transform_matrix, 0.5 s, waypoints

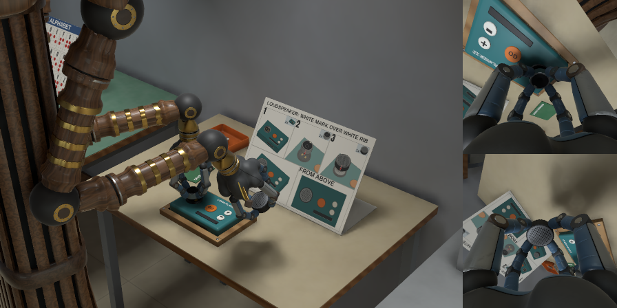R 469 -203 162, 55 6 -83, -37 91 -18, 54, tips 0 -36 178, 37 0 178, 0 37 178, -36 0 178. L 402 60 81, 0 0 -100, -99 -16 0, 38, tips 0 29 179, 29 0 179, 0 -29 179, -29 0 179. Base. Camera -458 -1544 1286, 46 73 -51, 84 -54 -2
right matrix: -0.750 -0.366 0.550 0.469 -0.405 0.913 0.056 -0.203 -0.523 -0.181 -0.833 0.162; gripper: 0.054; thumb: 0.000 -0.036 0.178; index: 0.037 0.000 0.178; middle: 0.000 0.037 0.178; ring: -0.036 0.000 0.178
left matrix: 0.156 -0.988 0.001 0.402 -0.988 -0.156 0.003 0.060 -0.003 -0.001 -1.000 0.081; gripper: 0.038; thumb: 0.000 0.029 0.179; index: 0.029 0.000 0.179; middle: 0.000 -0.029 0.179; ring: -0.029 0.000 0.179
base: 0.000 0.000 0.000

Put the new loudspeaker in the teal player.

right matrix: -0.750 -0.366 0.551 0.469 -0.405 0.913 0.056 -0.203 -0.523 -0.181 -0.833 0.162; gripper: 0.039; thumb: 0.001 -0.024 0.173; index: 0.021 -0.001 0.171; middle: 0.000 0.021 0.171; ring: -0.023 -0.001 0.173
left matrix: 0.142 -0.990 -0.001 0.403 -0.990 -0.142 0.004 0.060 -0.004 0.001 -1.000 0.072; gripper: 0.023; thumb: 0.000 0.016 0.174; index: 0.013 0.000 0.171; middle: -0.001 -0.011 0.171; ring: -0.012 0.000 0.171
